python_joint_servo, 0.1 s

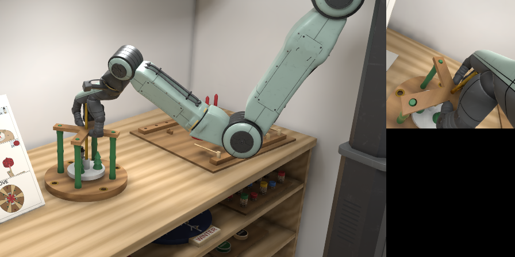R joints -38 19 104 -22 -91 38, 582 322 150, 2 7 -100, 100 -8 2, 27, tips 23 25 129, 22 87 130, 8 54 75, -13 51 68. Torso joints 718. Base. Camera -594 1101 726, 66 -66 -36, -69 -72 7
arm.servo_j([-0.670, 0.336, 1.814, -0.385, -1.591, 0.655])
arm.gripper.move(0.027)
arm.move_thumb(0.023, 0.025, 0.129)
arm.move_index(0.022, 0.087, 0.130)
arm.move_middle(0.008, 0.054, 0.075)
arm.move_ring(-0.013, 0.051, 0.068)
torso.move(0.718)
base.move(0.000, 0.000, 0.000)

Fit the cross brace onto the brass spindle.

arm.servo_j([-0.669, 0.337, 1.818, -0.383, -1.595, 0.652])
arm.gripper.move(0.030)
arm.move_thumb(0.021, 0.022, 0.131)
arm.move_index(0.022, 0.091, 0.132)
arm.move_middle(0.008, 0.054, 0.076)
arm.move_ring(-0.013, 0.052, 0.068)
